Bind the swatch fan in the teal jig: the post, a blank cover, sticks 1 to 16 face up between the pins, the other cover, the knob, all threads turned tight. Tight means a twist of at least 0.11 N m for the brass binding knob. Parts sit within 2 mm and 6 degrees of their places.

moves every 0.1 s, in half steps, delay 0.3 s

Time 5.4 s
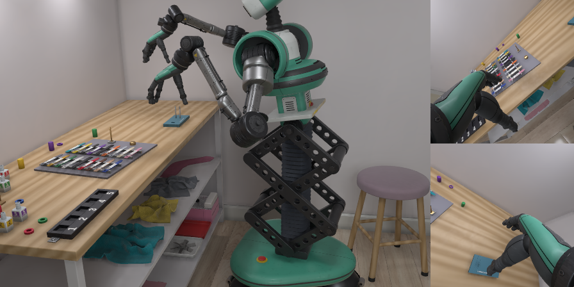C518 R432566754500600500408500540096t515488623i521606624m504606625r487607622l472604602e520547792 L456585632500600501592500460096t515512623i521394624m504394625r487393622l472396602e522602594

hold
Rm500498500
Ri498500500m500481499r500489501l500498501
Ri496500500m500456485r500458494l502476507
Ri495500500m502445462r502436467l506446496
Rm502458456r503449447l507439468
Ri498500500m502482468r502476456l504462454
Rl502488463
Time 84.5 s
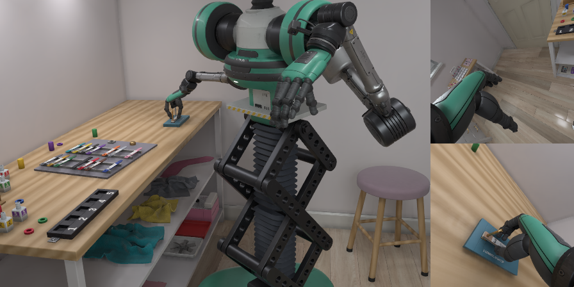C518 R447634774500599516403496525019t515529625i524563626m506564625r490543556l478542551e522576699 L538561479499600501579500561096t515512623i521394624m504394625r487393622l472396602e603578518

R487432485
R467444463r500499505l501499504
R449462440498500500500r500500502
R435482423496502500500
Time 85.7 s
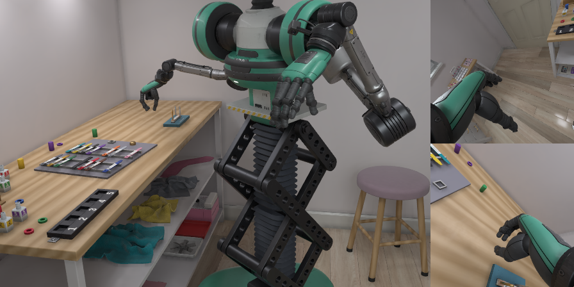C518 R421617743500599512404497527018t515530625i524563626m506563625r490540566l479539559e521577698 L538561479499600501579500561096t515512623i521394624m504394625r487393622l472396602e603578518

R429498416494502503500
R429498416496502502500
R429500416496502502500
R427504416494504503500
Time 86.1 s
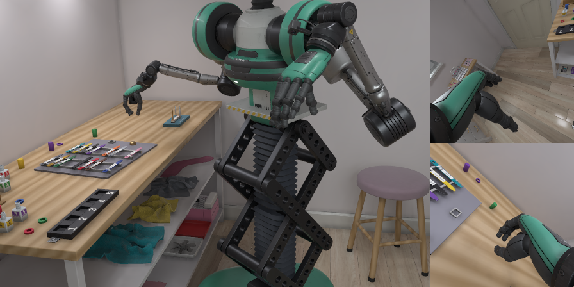C518 R405617725499600509405497530018t515530625i524563626m506563625r490540566l479539559e510582697 L538561479499600501579500561096t515512623i521394624m504394625r487393622l472396602e603578518

R428506414
R428508414496502500500
R429512416496502500500
R431520418496502502500
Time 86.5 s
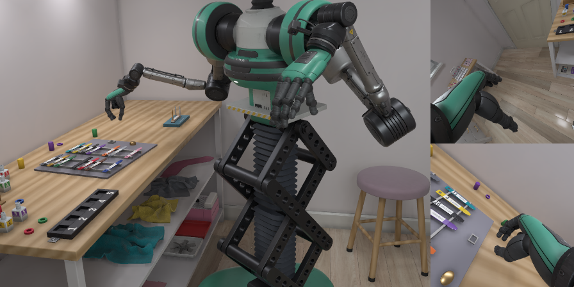C518 R390617707498600505405496532018t515530625i524563626m506563625r490540566l479539559e497585694 L538561479499600501579500561096t515512623i521394624m504394625r487393622l472396602e603578518

R433526419496502502500
R435532423496502502500
R444534433
R462532453
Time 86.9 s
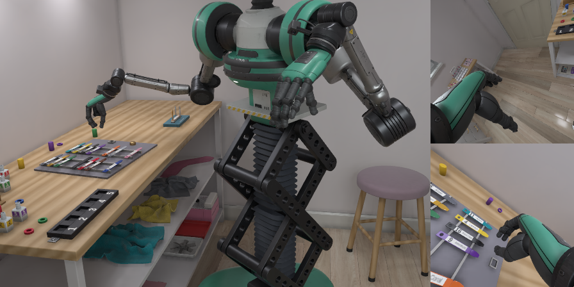C518 R375620688498600503406497534018t515530625i524563626m506563625r490540566l479539559e482587688 L538561479499600501579500561096t515512623i521394624m504394625r487393622l472396602e603578518

R478526474
R491518489
R498510496
hold
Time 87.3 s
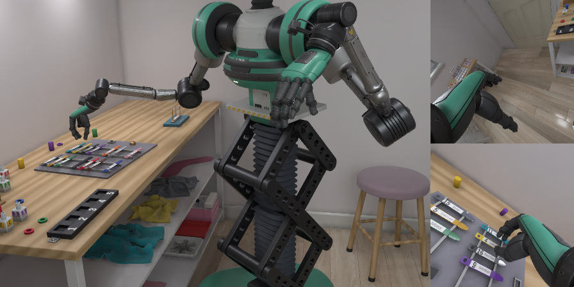C518 R363627674497600502406497535018t515530625i524563626m506563625r490540566l479539559e471588680 L538561478499600501579500561096t515512623i521394624m504394625r487393622l472396602e603578518

hold
R502500502
hold
R500500500
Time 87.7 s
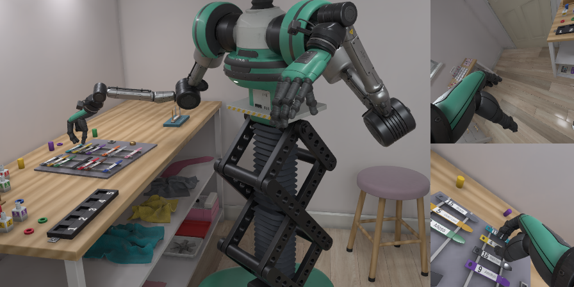C518 R362630673497600501406497535018t515530625i524563626m506563625r490540566l479539559e470588678 L538561479499600501579500561096t515512623i521394624m504394625r487393622l472396602e603578518

R500506500
R500514500
R500524500
R500530500
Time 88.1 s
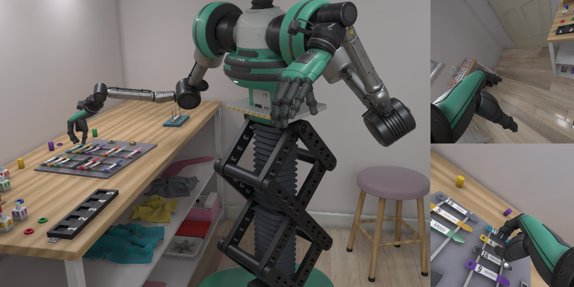C518 R362630673497600501406497535018t515530625i524563626m506563625r490540566l479539559e470588679 L538561479499600501579500561096t515512623i521394624m504394625r487393622l472396602e603578518

R500526500
R500518500
R500512500
R500506500
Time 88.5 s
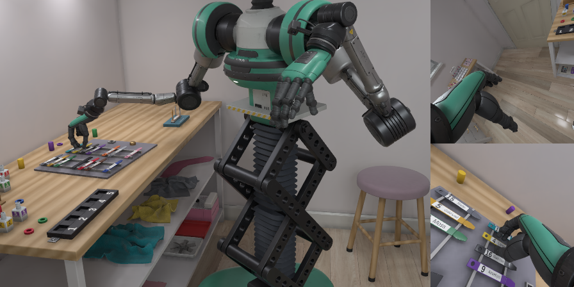C518 R362635673497600501406497535018t515530625i524563626m506563625r490540566l479539559e470589678 L538561479499600501579500561096t515512623i521394624m504394625r487393622l472396602e603578518

R500502500500498500500
Rt500504500i500496500m500498501
Rt500507500i500494500m500496501
Ri500494500m500495500
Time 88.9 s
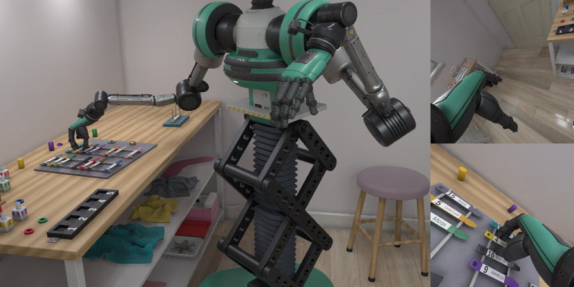C518 R362637673497600501406497535018t515530625i524563626m506563625r490540566l479539559e470589677 L538561479499600501579500561096t515512623i521394624m504394625r487393622l472396602e603578518

Rt500502499i500495499m500494499
Rt500506498m500497499
Rt501513496i499494498m500496498r500500498l500501498
Rt502521493i498493497m500494496r500500497l501500497
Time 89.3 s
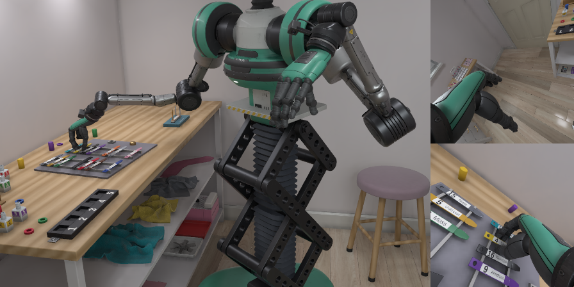C518 R362638673497600501406497534011t515533625i524559626m506560626r490540566l479539559e470589677 L538561479499600501579500561096t515512623i521394624m504394625r487393622l472396602e603578518

R500496500i498492497m499492496l501500497
R500486500t502520493i498491496m499491496r500500497l501500497
R502474502r500500497
R509454511l500500498e506492522
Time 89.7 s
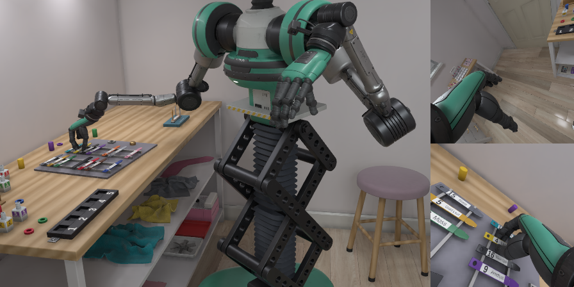C518 R362638673497600501406497534009t515535625i524558626m507559625r490540563l479539557e470589677 L538561479499600501579500561096t515512623i521394624m504394625r487393622l472396602e603578518

R520438524r500500497l500500498e515490533
R538438547
R556450565r500501497l500501498
R567462579
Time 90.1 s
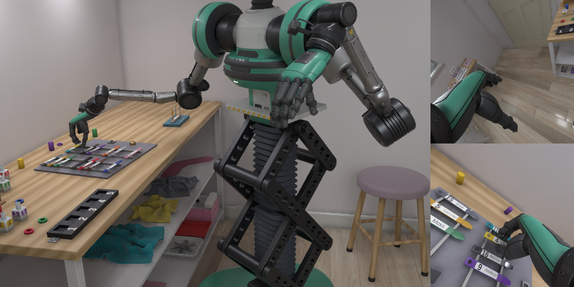C518 R363630675497600501406496534009t515535625i524558625m506559625r490540560l479539555e471589679 L538561478499600501579500561096t515512623i521394624m504394625r487393622l472396602e603578518

R569468582500498500500
R569474584t503519493r499501499l500501499
R570478586
R572484586500498498500
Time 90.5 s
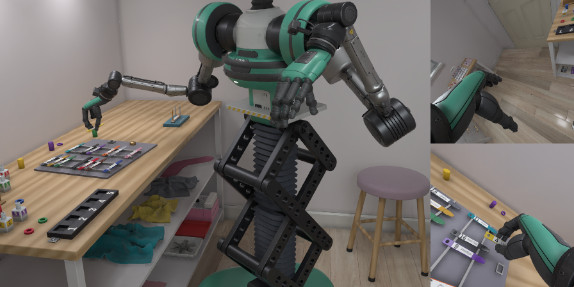C518 R375620689496600501406496534009t515535625i524558625m506559625r491541557l479540552e481587688 L538561479499600501579500561096t515512623i521394624m504394625r487393622l472396602e603578518

R572486588i498490497r500501499l500501499
R572490588
R572494586
R574498586500498500500e559480513
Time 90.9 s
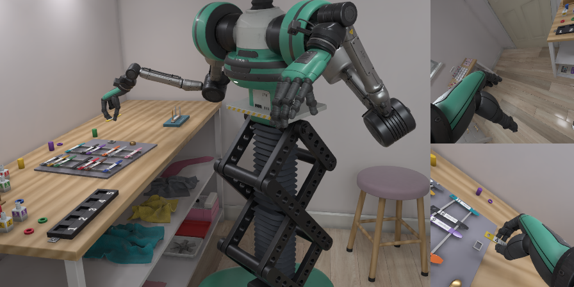C518 R390616707497600501405496532009t515535624i524558625m506559625r490542557l478541552e496586693 L538561479499600501579500561096t515512623i521394624m504394625r487393622l472396602e603578518

R574500588
R574502588
R572502586
R572500586500498498500
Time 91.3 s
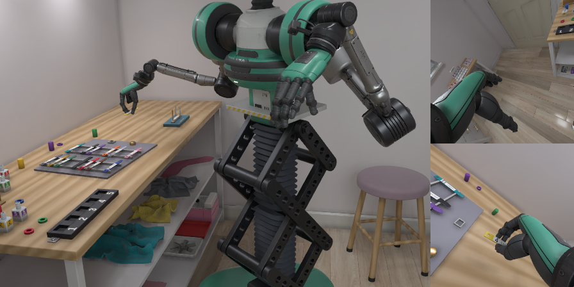C518 R406614726496600501405496531009t515535624i524558626m506559625r490542556l478542551e509583696 L538561479499600501579500561096t515512623i521394624m504394625r487393622l472396602e603578518

R572500586
R572500588
R572500588502500500500
R572502586
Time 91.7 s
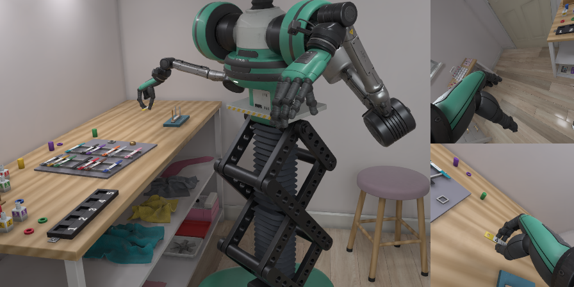C518 R421615745497600501405497530009t515535624i524558626m506559625r490542556l478542551e518578698 L538561479499600501579500561096t515512623i521394624m504394625r487393622l472396602e603578518

R569506582
R558510569500500500500
R545512554
R529510536
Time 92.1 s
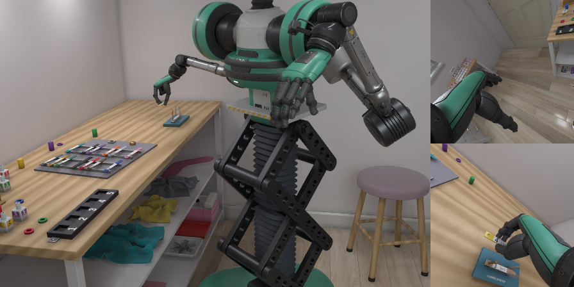C518 R437615763497600501405497530009t515535624i524558626m506559625r490542556l478542551e522574700 L538561479499600501579500561096t515512623i521394624m504394625r487393622l472396602e603578518

R516508519
R507504507
R504502504
hold
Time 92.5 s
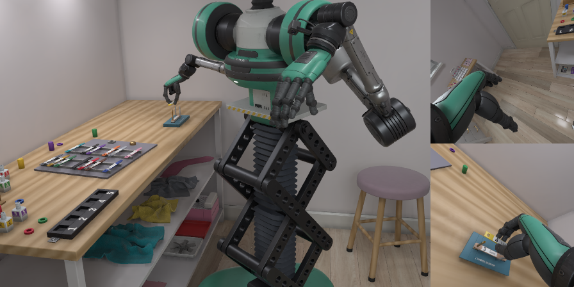C518 R445617774497600501405496530009t515535624i524558626m506559625r490542556l478542551e521572702 L538561479499600501579500561096t515512623i521394624m504394625r487393622l472396602e603578518

R500500500
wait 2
R502500500500498500500
R504502498500496500500
R504504498500494500500
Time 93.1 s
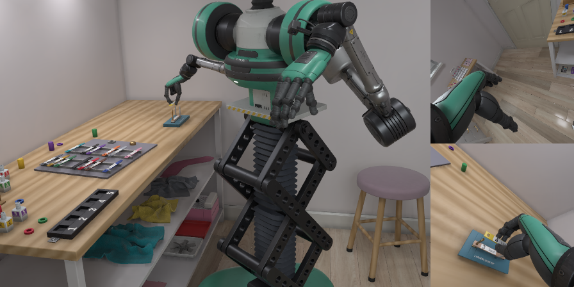C518 R446618774497600501405497530009t515535624i524558626m506559625r490542556l478542551e521572703 L538561479499600501579500561096t515512623i521394624m504394625r487393622l472396602e603578518

R504508498
R502510500
R502514500
R500514500
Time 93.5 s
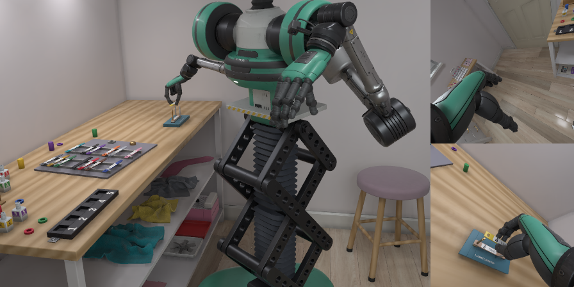C518 R447618774497600501404497528009t515535624i524558626m506559625r490542556l478542551e521572703 L538561479499600501579500561096t515512623i521394624m504394625r487393622l472396602e603578518

R500514500
R498512500
R498508500
R500506500
